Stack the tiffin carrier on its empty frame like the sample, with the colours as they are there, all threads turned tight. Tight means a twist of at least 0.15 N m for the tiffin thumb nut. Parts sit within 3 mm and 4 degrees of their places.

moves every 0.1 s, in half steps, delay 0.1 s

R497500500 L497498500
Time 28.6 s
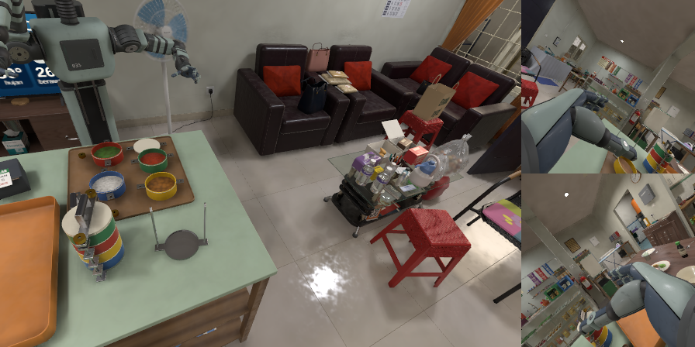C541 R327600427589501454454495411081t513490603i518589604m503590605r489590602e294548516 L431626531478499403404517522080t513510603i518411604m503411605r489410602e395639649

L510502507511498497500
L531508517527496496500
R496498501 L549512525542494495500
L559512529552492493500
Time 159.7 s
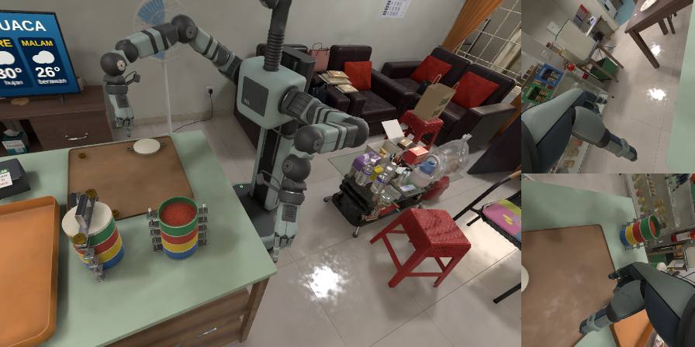C541 R391641458464592515559535427059t512490603i513586605m506537563r492534555e436574525 L521643349500600494511506599061t513511603i513411604m505463563r491466556e573597417

B497490474
hold
hold
hold
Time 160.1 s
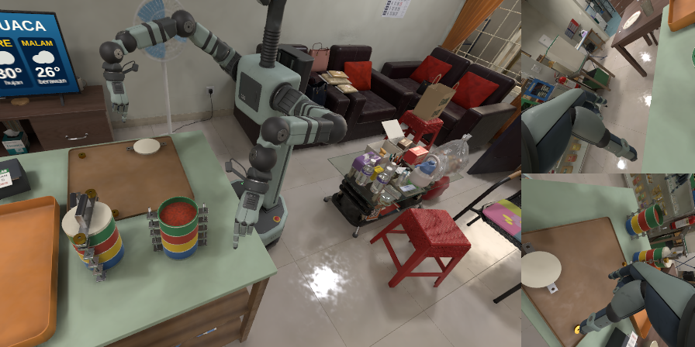C541 R385641471465592517554535424059t512490603i513586605m506537563r492534555e434574532 L507644353499600495518505598061t513511603i513411604m505463563r491466556e566597418

hold
hold
hold
hold
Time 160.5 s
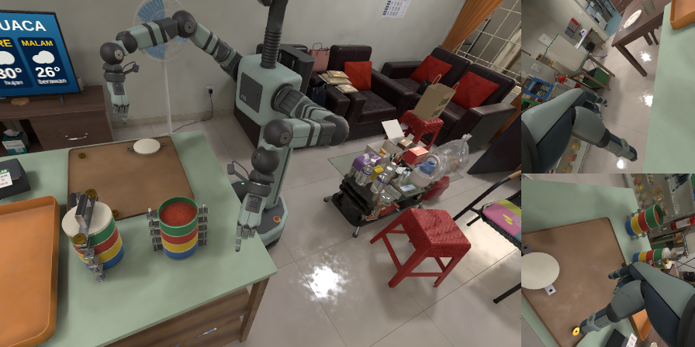C541 R386641470464592517554535424059t512490603i513586605m506537563r492534555e434574532 L508644352499600495517505598061t513511603i513411604m505463563r491466556e566597417

hold
hold
hold
hold
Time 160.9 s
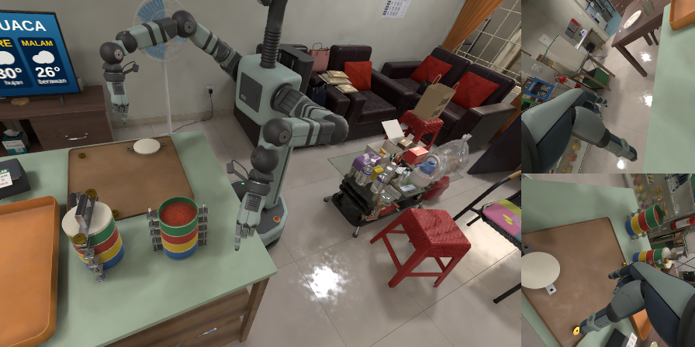C541 R385641470464592517554535424059t512490603i513586605m506537563r492534555e434574532 L508644352499600495518505598061t513511603i513411604m505463563r491466556e566597417

hold
hold
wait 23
R497520511494502497500t500508501i500497500 L487490524497520497500t500497501i500503501
R494544520490506493500t500511501i500493500 L473482546496540493500t500493501i500506501
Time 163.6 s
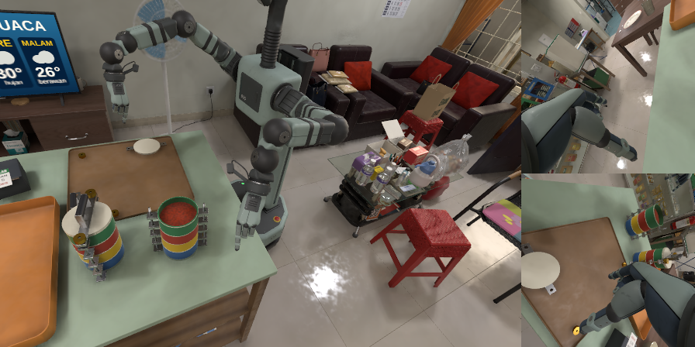C541 R385641470464592517554535424059t512490603i513586605m506537563r492534555e434574532 L508644352499600495518505598061t513511603i513411604m505463563r491466556e566597417

R491564528487508490500t500513501i500491500 L464478558496552493500t500490501i500509501
R487580532483510489500t500511500i500492499 L460478565496558493500t500489500i500510500
R485588534480512488500t500511500i500492499 L454484573494560491500t500490500i500510500
R488592534479512487500t500506500i500491500 L448492581494558491500t500490500i500510500
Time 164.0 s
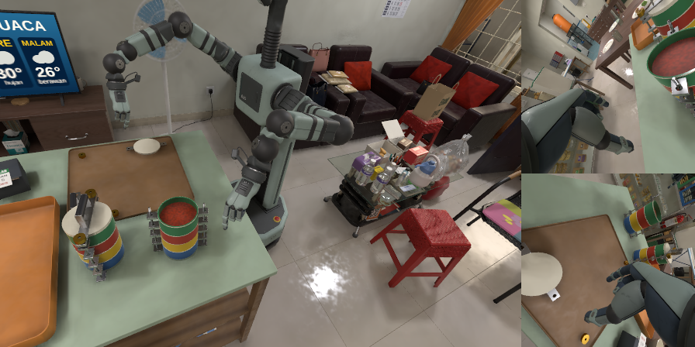C541 R383654475472595510552524418040t513504605i513575606m506537563r492534555e428577536 L500640364502600491553506585045t513500605i513421605m505463563r491466556e571597419

R488592534479510487500t500505500i500495500 L444502589494554494500
R488592534480510488500t500503500i500496500 L441510594493550496500t500495500i500506500
R491586528485508490500t500503500 L444518594493546499500t500497500i500505500
R494576520489506494500i500496500m500500499 L442522593493542499500t500497500e482504493
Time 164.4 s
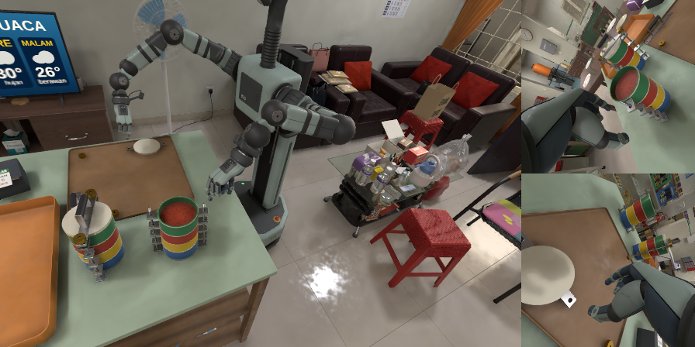C541 R381675481482598497546506411028t513511605i513567605m506537563r492534555e419588542 L488641382502599485583506555031t513491605i513431605m505463563r491466556e572597419

R498560510494504497500t501510499i501488499m500500498r500500499 L444524591494540500500t500501500i500501500
R500544503t501500500i499500500m499500500r500500501 L445528590494538500500t500494499i500507499m500500499r500500499
R501522501t500499500i499503500 L447528589494536500500t500499500i499500500m500501500r501500500
Rm500500501r500500501 L445530590493536501500t500497500i500502500m500501500
